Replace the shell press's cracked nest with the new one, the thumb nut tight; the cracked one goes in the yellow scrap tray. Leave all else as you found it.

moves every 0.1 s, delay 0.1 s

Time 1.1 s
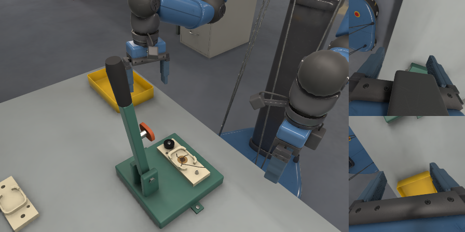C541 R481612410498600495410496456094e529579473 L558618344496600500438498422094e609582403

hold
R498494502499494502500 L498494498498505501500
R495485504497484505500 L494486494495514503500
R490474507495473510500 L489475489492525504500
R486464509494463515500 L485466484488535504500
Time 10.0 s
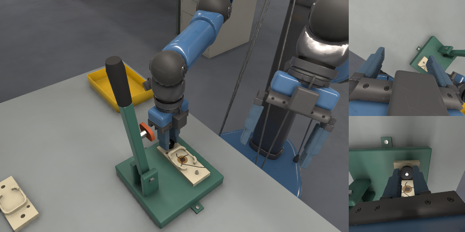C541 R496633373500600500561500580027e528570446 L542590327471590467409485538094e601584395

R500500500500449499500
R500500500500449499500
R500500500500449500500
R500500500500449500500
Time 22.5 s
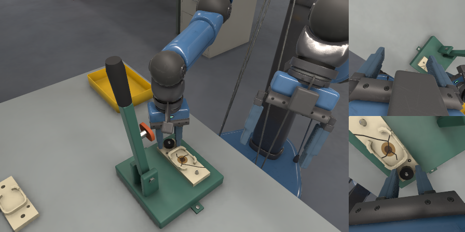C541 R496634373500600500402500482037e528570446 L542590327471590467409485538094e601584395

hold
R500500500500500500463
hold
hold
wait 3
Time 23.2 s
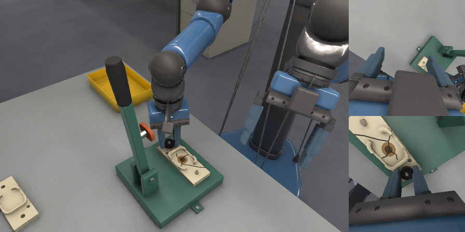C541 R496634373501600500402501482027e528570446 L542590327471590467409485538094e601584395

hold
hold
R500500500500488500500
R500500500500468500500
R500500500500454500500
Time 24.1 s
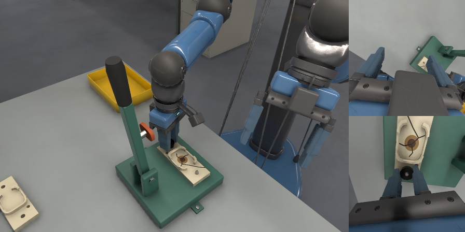C541 R496634373501600500454501411027e528570446 L542590327471590467409485538094e601584395

R500500500499448500500
R500500500500448500500
R500500500500448500500
R500499500499448500500
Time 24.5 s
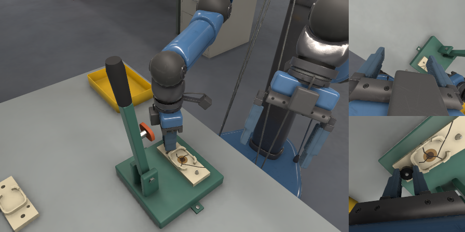C541 R496634373500600501530500405027e528570446 L542590327471590467409485538094e601584395

R500499500499448500500
R500500500500448500500
R500500500500448500500
R500499500499448500500
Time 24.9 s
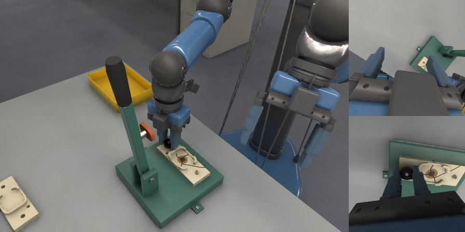C541 R496634373500600500589500454027e528570446 L542590327471590467409485538094e601584395

R500499500500448499500
R500499500500448500500
R500499500499449500500
R500498500500448500500
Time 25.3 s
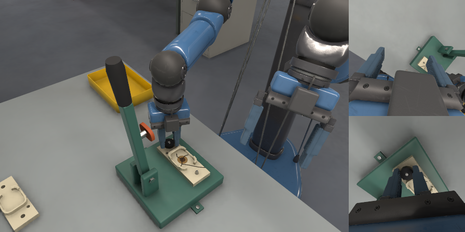C541 R496633373500600500595500530027e528570446 L542590327471590467409485538094e601584395

R500498500500448500500
R500498500500448500500
R500497500500448500500
R500497500500448499500
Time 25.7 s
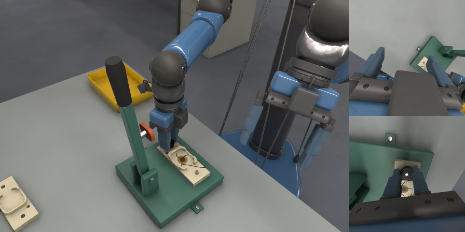C541 R496633373500600500546500589027e528570446 L542590327472590467409485538094e601584395

R500497500500448499500
R500497500500448500500
R500496500499448500500
R500496500499448500500
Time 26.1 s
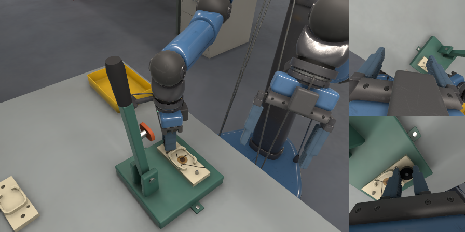C541 R496633373500600500470500595027e528570446 L542590327472590467409485538094e601584395

R500496500499448500500
R500496500499460500500
R500496500500481500500
R500496500500495500500
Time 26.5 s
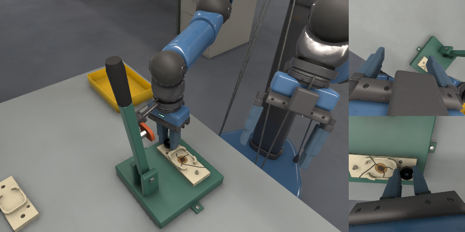C541 R496633373500600500418500558027e528570446 L542590327472590467409485538094e601584395

hold
hold
R500496500499500500510
hold
hold
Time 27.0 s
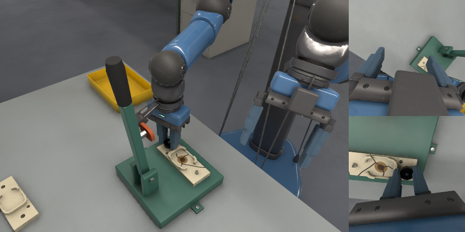C541 R496633373500600500418500557027e528570446 L542590327472590467409485538094e601584395

hold
R501501502501512500500
R501501501501533500500
R501501501500547500500
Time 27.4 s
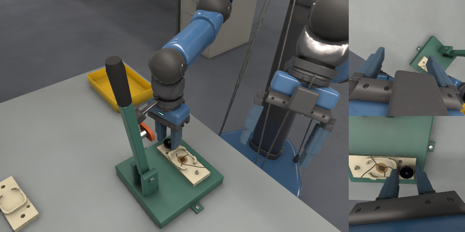C541 R496632373500600500426500568037e528570446 L542590327471590467409485538094e601584395

R501501501500551500500
R500501501500552500500
R500500500500552500500
R500500500500551500500
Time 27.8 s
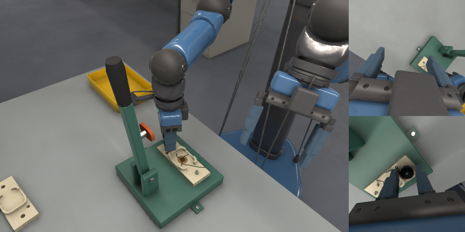C541 R496633373500600500494500600037e528570446 L542590327471590467409485538094e601584395

R500500500500552500500
R500500500500552500500
R500500500500552500500
R501500500500552500500
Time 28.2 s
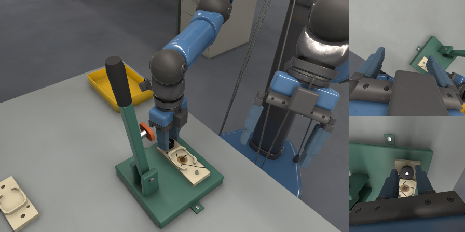C541 R496633373500600500566500575037e528570446 L542590327471590467409485538094e601584395

R501500501500552499500
R500500501500552499500
R499500500501552500500
R500500500501552500500
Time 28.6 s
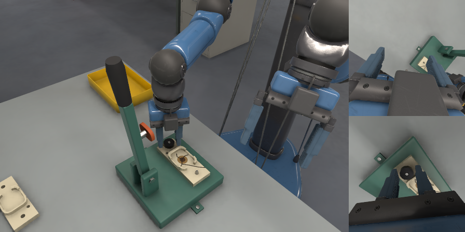C541 R496633373501600500600499506037e528570447 L542590327471590467409485538094e601584395

R501500500500552500500
R500501500500552500500
R500500500500552500500
R500500500500552500500
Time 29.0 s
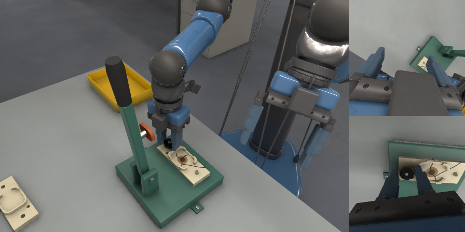C541 R496633373500600500567500426037e528570446 L542590327471590467409485538094e601584395

R500500501500551500500
R500500500500552500500
R500500500500552500500
R501500500500552500500
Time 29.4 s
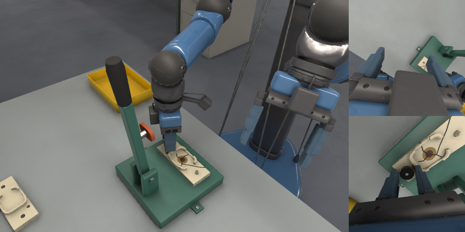C541 R496633373500600500506500400037e528570446 L542590327471590467409485538094e601584395

R501500501500552500500
R500500501500540500500
R500500500500519500500
hold
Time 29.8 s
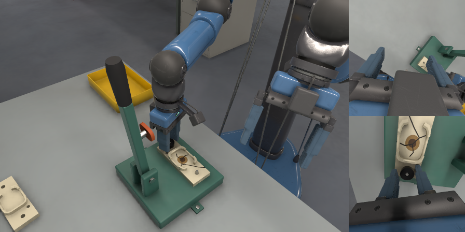C541 R496634373500600500444500417037e528570447 L542590327471590467409485538094e601584395

hold
hold
R500499500500500500463
hold
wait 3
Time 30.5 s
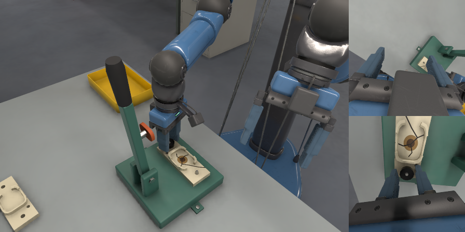C541 R496633373500600500443500418035e528570446 L542590327471590467409485538094e601584395

hold
R500500500500488500500
R500500500500467500500
R500500500500453500500
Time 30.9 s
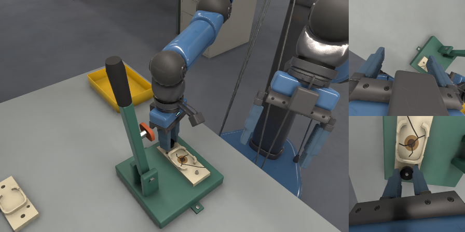C541 R496633373500600500449500414027e528570446 L542590327471590467409485538094e601584395

R500500500500449500500
R500500500500448500500
R500500500500448500500
R500500500500448500500
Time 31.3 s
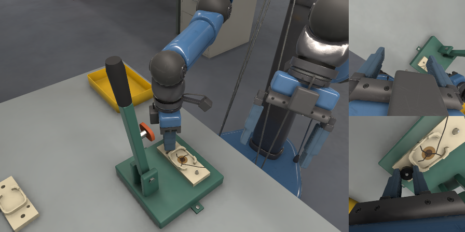C541 R496633373500600500521500402027e528570446 L542590327471590467409485538094e601584395

R500500500500448500500
R500500500500448500500
R500500500500448500500
R500500500499449500500
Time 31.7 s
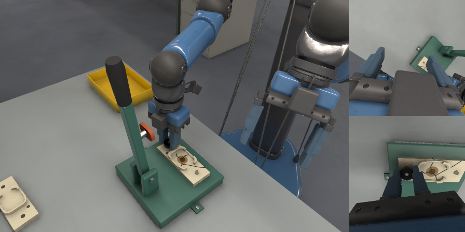C541 R496633373500600500584500446027e528570446 L542590327471590467409485538094e601584395

R500500500499449500500
R500500500500448500500
R500500500500448500500
R500499500500448500500
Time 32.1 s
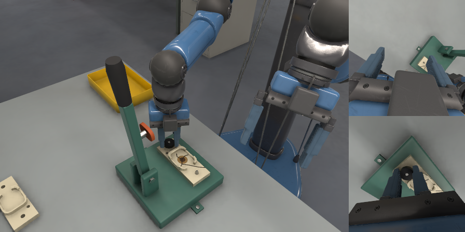C541 R496633373500600500598500520027e528570446 L542590327471590467409485538094e601584395

R500499500500448500500
R500499500500448500500
R500498500500448500500
R500498500500448500500
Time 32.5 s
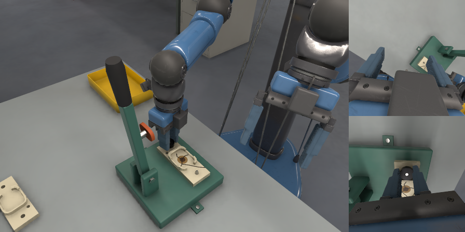C541 R496633373500600500555500584027e528570446 L542590327472590467409485538094e601584395

R500498500500448500500
R500497500500448500500
R500497500500448500500
R501497500500448500500
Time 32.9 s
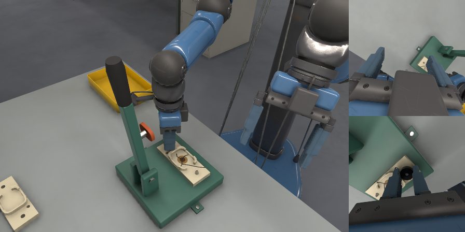C541 R496633373500600500480500598027e528570446 L542590327472590467409485538094e601584395

R500496500500448500500
R500496500500460499500
R500496500500481500500
hold
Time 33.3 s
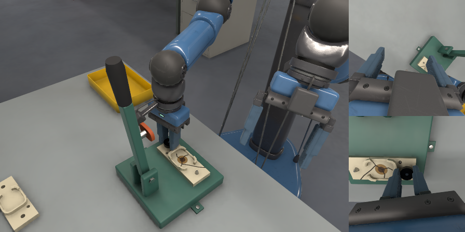C541 R496633373500600500420500560027e528570446 L542590327472590467409485538094e601584395

hold
R500496500500500500510
hold
hold
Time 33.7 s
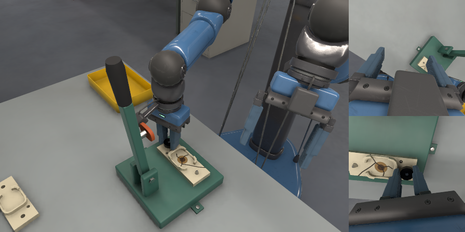C541 R496633373500600500418500557028e528570446 L542590327472590467409485538094e601584395

R501499502500500500500
R501501502500503500500
R501501501500522500500
R500501500500542500500
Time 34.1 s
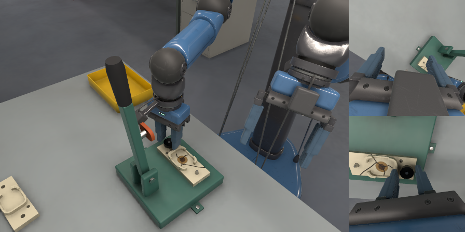C541 R496632373500600500421500562037e528570446 L542590327471590467409485538094e601584395

R500501501500550500500
R500500501500551500500
R501500501500552500500
R501500500500552500500
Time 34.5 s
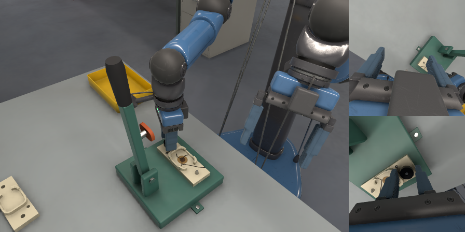C541 R496632373500600500484500599037e528570447 L542590327471590467409485538094e601584395

R500501500501552500500
R500500500500552499500
R500500500500552500500
R500500500500552500500
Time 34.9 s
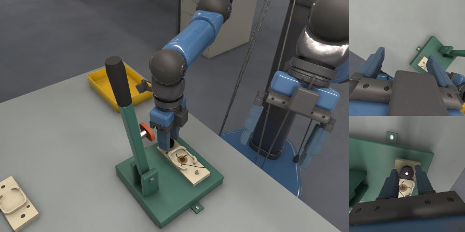C541 R496633373500600500559500581037e528570446 L542590327471590467409485538094e601584395

R500500500500552500500
R500500500500552500500
R500500500500552500500
R500500500500551500500
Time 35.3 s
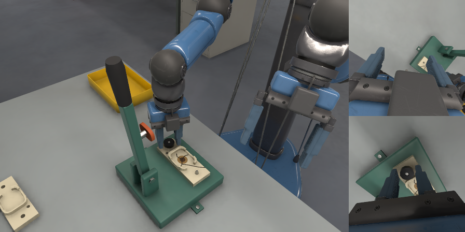C541 R496633373500600500599500515037e528570446 L542590327471590467409485538094e601584395

R500500501500552500500
R501500501500552500500
R501500500500552500500
R500500500500552499500
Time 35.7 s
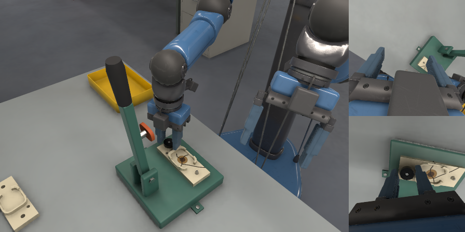C541 R496633373500600500581500441037e528570447 L542590327471590467409485538094e601584395

R500500500500552499500
R500500500500552500500
R500500500500551500500
R500500500500551500500
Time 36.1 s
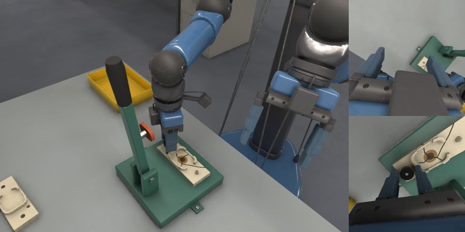C541 R496633373500600500515500401037e528570446 L542590327471590467409485538094e601584395

R500500500501552500500
R500499500501549500500
R500500501500530500500
R500500501500510500500
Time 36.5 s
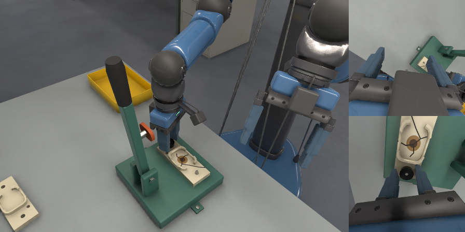C541 R496633373500600500446501416037e528570446 L542590327471590467409485538094e601584395

R500500500500502500500
hold
hold
R501499500500499500463
hold
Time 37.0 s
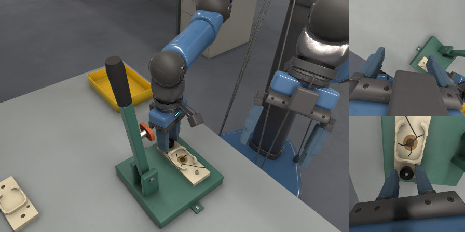C541 R496633373500600500443500418037e528570446 L542590327471590467409485538094e601584395

hold
R500500501
hold
hold
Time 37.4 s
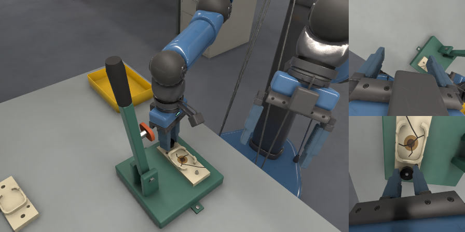C541 R496633373500600500444500417027e528570446 L542590327471590467409485538094e601584395

R500500500500497500500
R500500500500479500500
R500500500499459500500
R500500500499451500500
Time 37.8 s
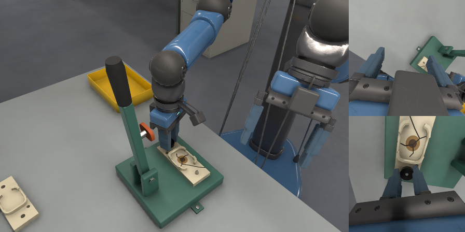C541 R496633373500600500455501411027e528570446 L542590327471590467409485538094e601584395

R500500500500449500500
R500500500500449500500
R500500500499449500500
R500500500499449500500
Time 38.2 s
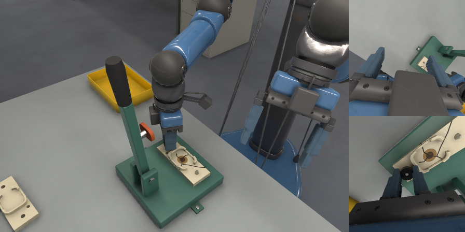C541 R496633373500600500529500404027e528570446 L542590327471590467409485538094e601584395

R500500500500449500500
R500500500500449500500
R500500500500449500500
R500500500500449500500
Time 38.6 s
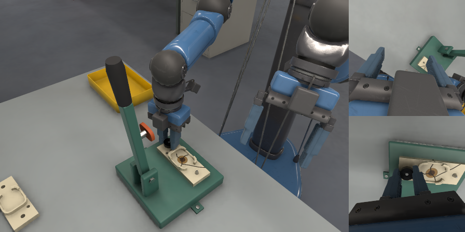C541 R496633373500600500587500451027e528570446 L542590327471590467409485538094e601584395

R500500500500449499500
R500500500500449499500
R500499500500449500500
R500499500500449500500
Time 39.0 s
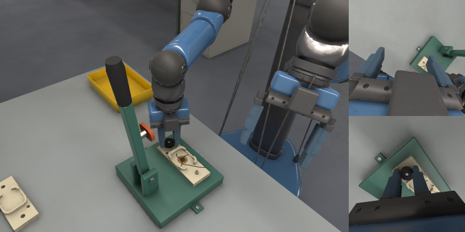C541 R496633373500600500597500526027e528570446 L542590327471590467409485538094e601584395

R500499500500449499500
R500498500500449499500
R501498500500449500500
R501498500500449500500
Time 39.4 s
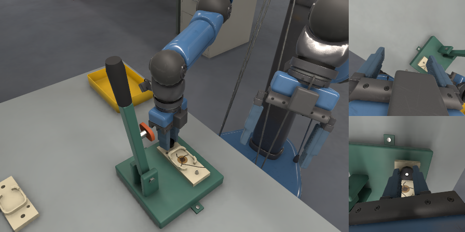C541 R496633373500600500551500586027e528570446 L542590327471590467409485538094e601584395

R501497500500449499500
R501497500500449500500
R501497500500449500500
R500497501500449499500
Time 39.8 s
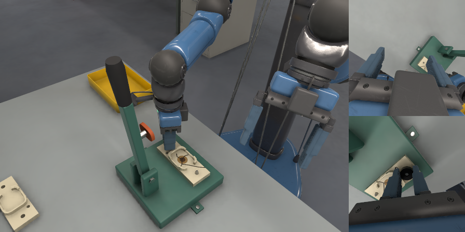C541 R496633373500600500477500597027e528570446 L542590327472590467409485538094e601584395

R500498501500452499500
R500499500500470500500
hold
hold
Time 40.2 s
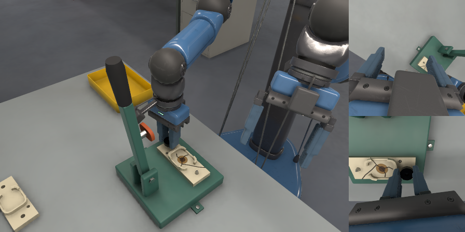C541 R496632373500600500423500564027e528570446 L542590327471590467409485538094e601584395

R500500501499500500500
hold
R500500500500500500500
hold
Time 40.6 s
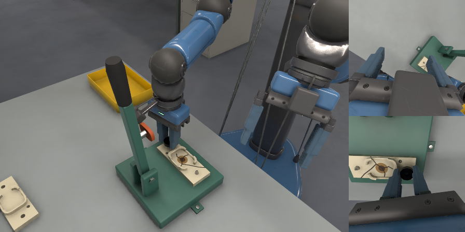C541 R496632373500600500423500563027e528570447 L542590327471590467409485538094e601584395

hold
R501489501500500500507 L494506506505497502497
R500477502 L487512513510492503500
R494469507498503501500 L480518519515487504500
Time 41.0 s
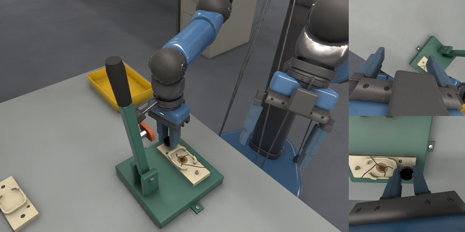C541 R496631373500600500423500563027e528570446 L541591328471590469408483536094e601584395

R487468514496506503500 L475524524519484504500
R479478523494509505500 L471527528521482504500
R472491530492512507500 L470527529522480503497
R469497533491514507500 L470526528523480502500
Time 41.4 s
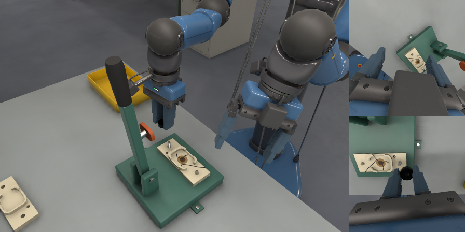C541 R491618379495600494428501569027e528575453 L531601338471595487404472508091e597583395

R469498533490514507500 L471526528523481501497
R469497533490513506500 L471526528522481499500
R470497533489513506500 L472526527522480497497
R471497532489512506500 L473524527522481497500
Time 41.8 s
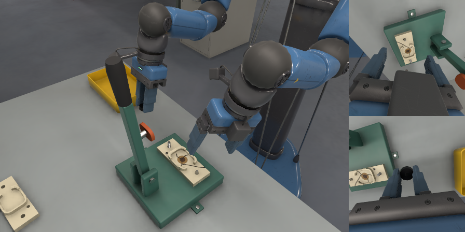C541 R477617393483597481443506582027e530584468 L518613350471595511408476470085e592580394

R473498530490511505500 L474522525520483496497
R479498523492509503500 L480517519515487496500
R485498516494506502500 L486512513510491498497
R491498509496504502500 L492507507507494499500
